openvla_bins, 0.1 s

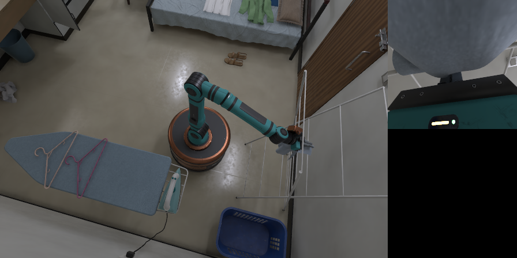R 688 93 1229, 93 26 25, 14 -91 40, 2. Camera 2223, 2 -40 -92

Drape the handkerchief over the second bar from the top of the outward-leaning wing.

128 128 128 128 128 128 98
